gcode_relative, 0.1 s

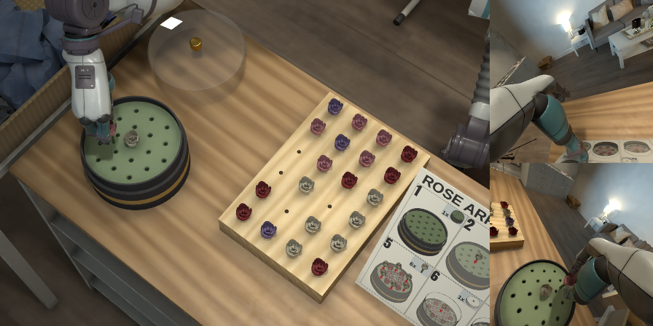R 626 -831 191, 1 0 -100, 96 28 1, 14, tips 22 33 153, 23 82 155, 9 55 79. L 830 -53 295, 0 0 -100, -100 0 0, 119, tips 21 13 152, 30 -130 154, 6 -130 154. Camera 1224 -335 1441, -43 -16 -89, -30 95 -3

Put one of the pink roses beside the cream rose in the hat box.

T1 G91 G1 X0.1 Y0.0 Z0.0 A0.0 B0.0 C0.0 S0.3
T2 G91 G1 X0.1 Y0.0 Z0.0
